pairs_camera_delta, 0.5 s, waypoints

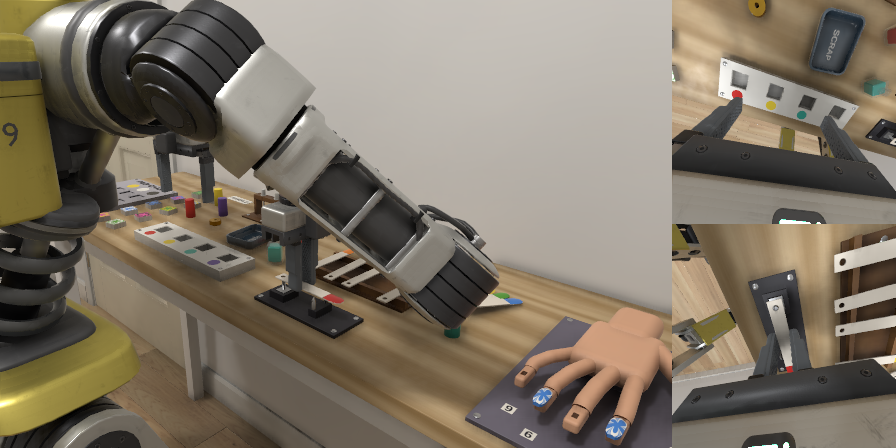R -50 82 764, -1 94 33, 67 -23 70, 17. L -280 -63 965, -1 94 33, 81 20 -56, 110. Base. Camera 377, 1 -94 -33

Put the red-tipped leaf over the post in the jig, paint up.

R: position x=+0 y=+16 z=+6 grip=-3 | L: position x=+0 y=+0 z=+0
